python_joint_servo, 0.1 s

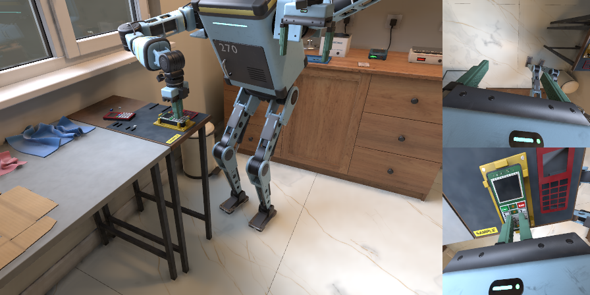R joints 109 22 -97 107 -100 83 -16, 431 -48 809, -1 0 -100, -98 -21 1, 13. L joints 32 117 13 117 122 -92 30, 366 415 1093, 0 0 -100, 0 -100 0, 110. Torso joints 386. Base. Camera 1106 766 1288, -64 -56 -52, -65 76 -3
right.servo_j([1.906, 0.384, -1.691, 1.862, -1.753, 1.441, -0.288])
right.gripper.move(0.013)
left.servo_j([0.560, 2.045, 0.229, 2.041, 2.124, -1.601, 0.519])
left.gripper.move(0.110)
torso.move(0.386)
base.move(0.000, 0.000, 0.000)

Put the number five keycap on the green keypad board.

right.servo_j([1.906, 0.383, -1.691, 1.862, -1.754, 1.441, -0.287])
right.gripper.move(0.011)
